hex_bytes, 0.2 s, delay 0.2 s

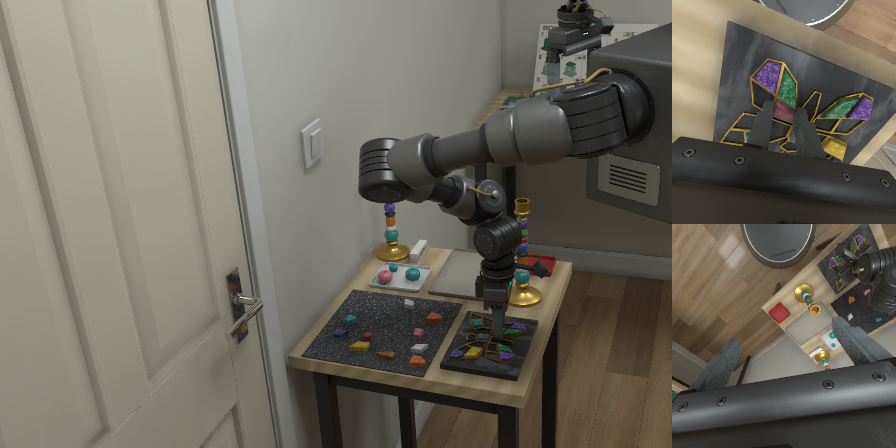R 433 504 1648, 0 100 0, -78 0 -63, 110. L 251 960 1486, 0 100 0, -28 0 -96, 25. Camera 989, -4 42 91, 100 9 0

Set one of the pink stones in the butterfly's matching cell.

800800800800800800000800800800800800800A6F
